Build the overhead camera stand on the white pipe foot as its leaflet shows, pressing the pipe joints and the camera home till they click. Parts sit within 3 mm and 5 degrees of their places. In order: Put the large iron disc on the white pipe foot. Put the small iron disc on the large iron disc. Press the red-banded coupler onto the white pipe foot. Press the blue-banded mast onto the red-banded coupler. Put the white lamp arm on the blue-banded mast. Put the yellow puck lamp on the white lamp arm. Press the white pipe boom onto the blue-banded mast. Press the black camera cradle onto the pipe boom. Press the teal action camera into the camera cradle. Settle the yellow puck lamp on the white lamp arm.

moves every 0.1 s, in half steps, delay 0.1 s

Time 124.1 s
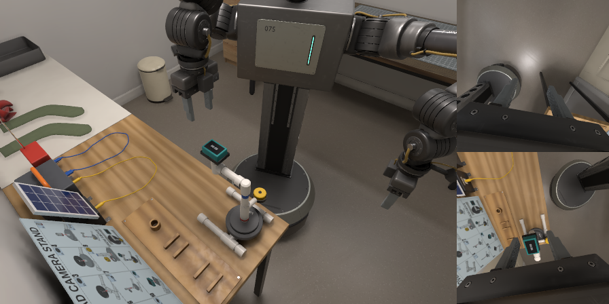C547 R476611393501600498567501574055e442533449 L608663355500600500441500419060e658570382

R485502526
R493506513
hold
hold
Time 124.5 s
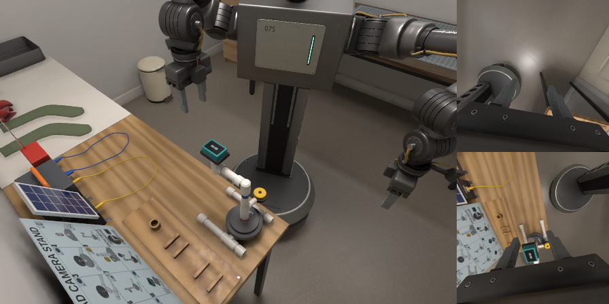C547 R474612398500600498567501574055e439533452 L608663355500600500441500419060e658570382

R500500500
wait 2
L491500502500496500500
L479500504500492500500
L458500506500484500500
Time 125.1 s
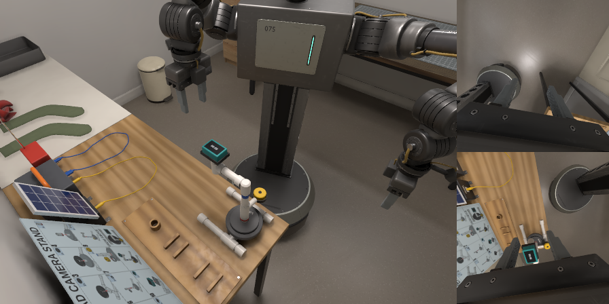C547 R474612398500600498567501574055e439533452 L607663356500600500443500418060e656570381

L439502509500474500500
L416502514500464500500
L399502517500456500500
L384502518500450500500e403498467
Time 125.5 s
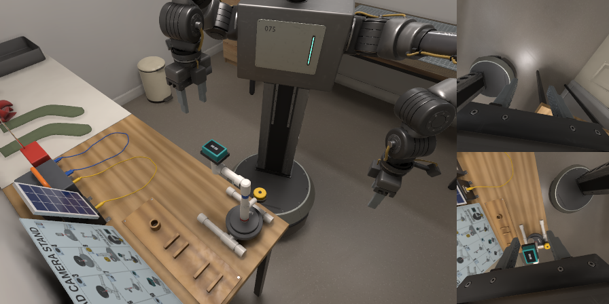C547 R474612398500600498567501574055e439533452 L593663358500600500461500408060e644570376

L380504520500448500500e392498471
L376502521500446500500e388502476
L376502521500446502500e389506483
L376502521500446502500
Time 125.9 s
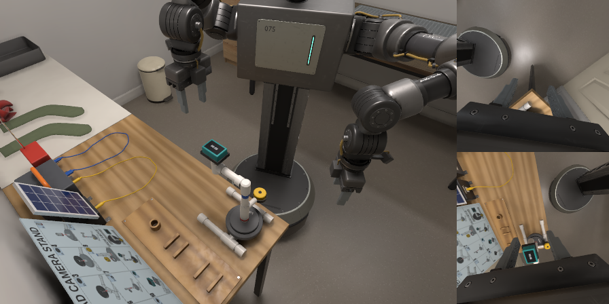C547 R474612398500600498567501574055e439533452 L569664362501600500497500400060e621571371

R500500500 L378504519500446502500
L378504519500446500500
L378504519500448500500
L386506521500452500500e391512518
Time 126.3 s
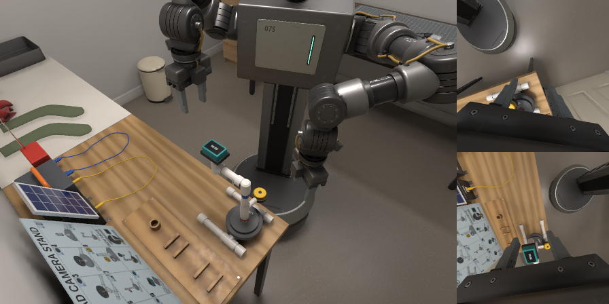C547 R474612398500600498567501574055e439533451 L544665366500600500535500406060e597574371

L397510519498456502500e397502525
L420514513498464502500e418500525
L439514509500472502500
L464514505500484500500
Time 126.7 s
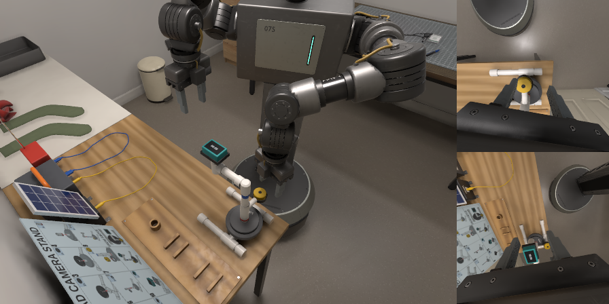C547 R473612398500600498567501574055e439534452 L523667369501600500562500421060e579575375

L481512502500492500500
L494506501
hold
hold
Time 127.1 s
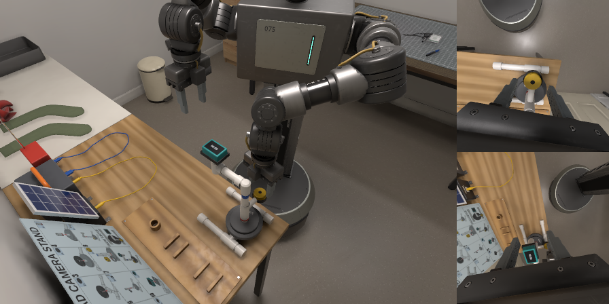C547 R473612398500600498567501574055e439534452 L520669369501600500565500424060e577577376

L500500500
hold
hold
hold
L500504500
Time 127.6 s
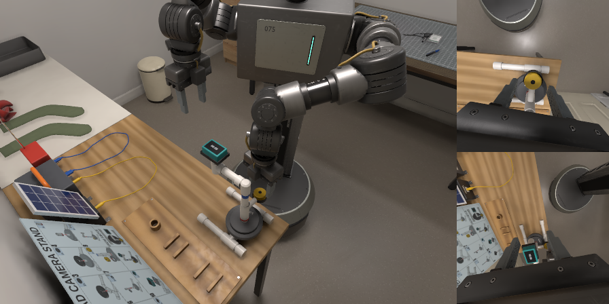C547 R473612398500600498567501574055e439534452 L520669369501600500565500424060e577577376

L500512498
L498524498500500502500
L498534498
L500530498
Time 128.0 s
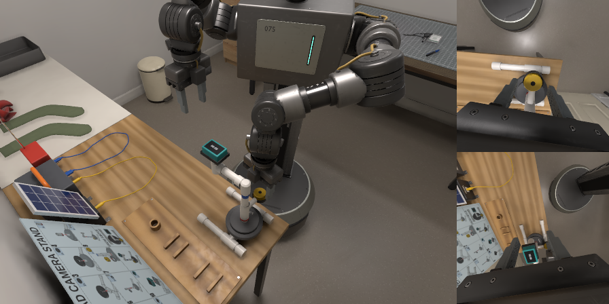C547 R473612398500600498567501574055e439534452 L520674369500600500565500424060e576580375

L500522500
hold
hold
hold
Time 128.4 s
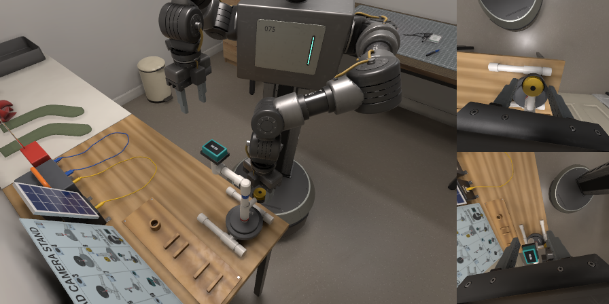C547 R473612398500600498567501574055e439534452 L520676369500600500565500424060e576583375

L500500500500500500460
L500500500500500500460
L500500500500500500460
hold
L500500500500500500460
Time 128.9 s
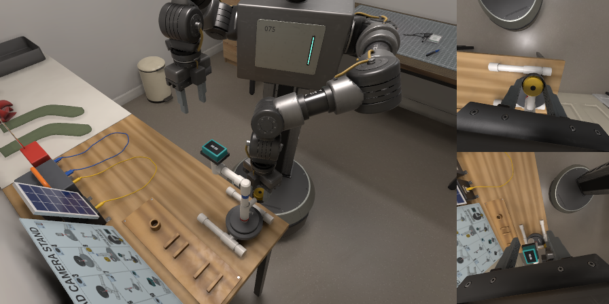C547 R473612398500600498567501574055e439534452 L520676369500600500564500424038e576583375

L500500500500500500490
L500500500500500500490
L500498500500500500490
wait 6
L500500502
hold
L497500504
L497498504
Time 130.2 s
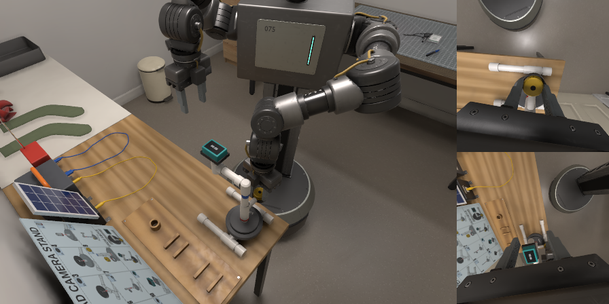C547 R473612398500600498567501574055e439534452 L520676369500600500564500424038e576583375

L497498504
hold
hold
hold
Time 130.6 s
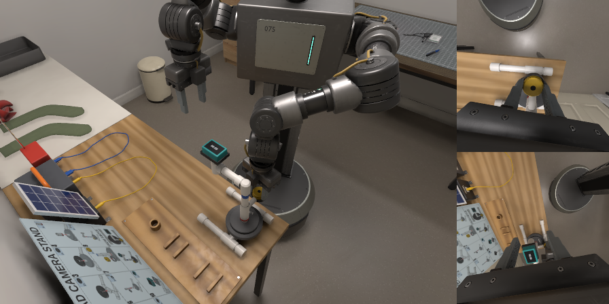C547 R473612398500600498567501574055e439534452 L519676370500600500564500424038e575583375

hold
L498500502
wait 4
L502500498
hold
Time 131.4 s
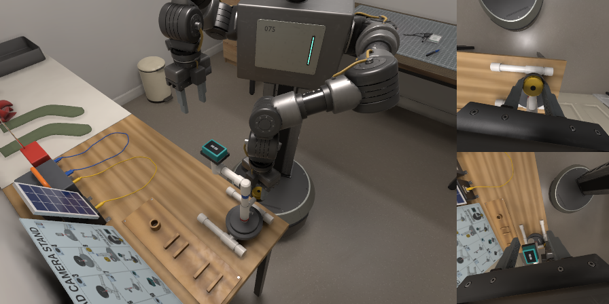C547 R473612398500600498567501574055e439534452 L519676370500600500564500424038e575583375

L502500498
L502500498
hold
hold
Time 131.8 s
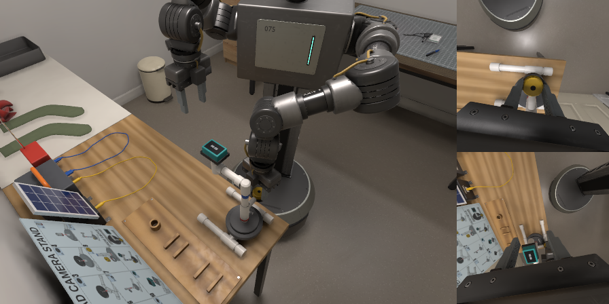C547 R473612398500600498567501574055e439534452 L519676369500600500564500424038e576583375

hold
hold
hold
L500498500500500500516
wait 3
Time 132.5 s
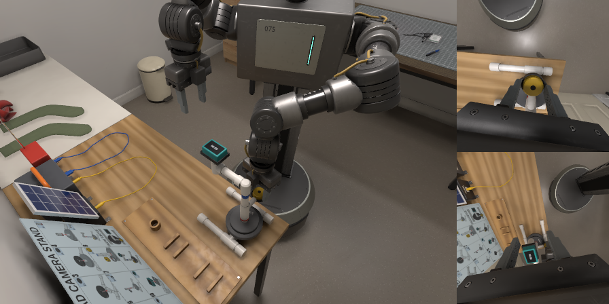C547 R473612398500600498567501574055e439534452 L519676369500600500564500424054e576583375

L500496500
L500490500
L502478502
L506464503
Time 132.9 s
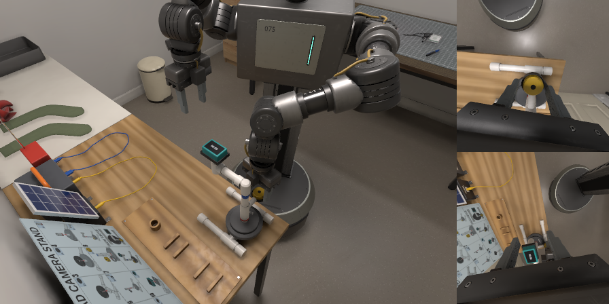C547 R473612398500600498567501574055e439534452 L519675369500600500564500424054e576581375

L511450506
L520438510e526450501
L534434515
L545434521
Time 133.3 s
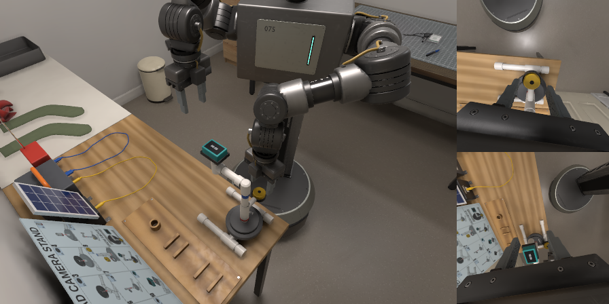C547 R473612398501600498567501574055e439534452 L522664371500600500564500424054e581572375

L552442526e553448500
L556454525e552444504
L550470524e544456504
L539482520
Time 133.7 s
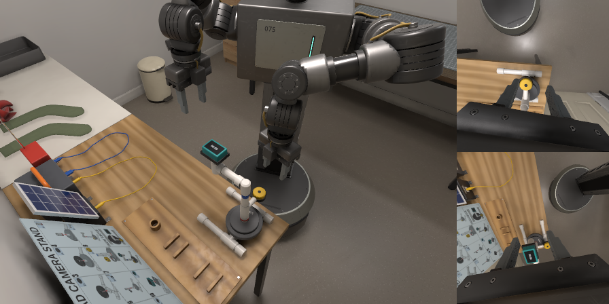C547 R474612398500600498567501574055e439533451 L533653376499600499564500424054e592562376

L526492511
L513500505
L506504503
hold
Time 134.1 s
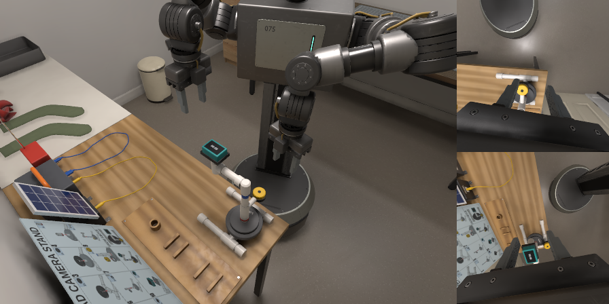C547 R473612398500600498567501574055e439534452 L537652378500600500564500424054e595561375

hold
hold
hold
hold
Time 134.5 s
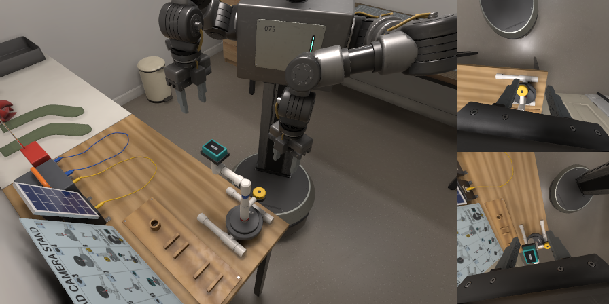C547 R473612398500600498567501574055e439533452 L538652378500600500564500424054e595561375

hold
L500500500
hold
hold
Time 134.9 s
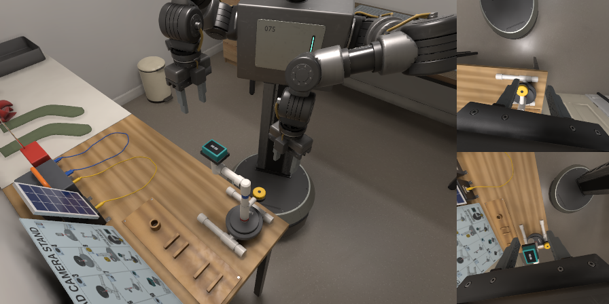C547 R473612398500600498567501574055e439533452 L537652378500600500564500424054e595561375

done
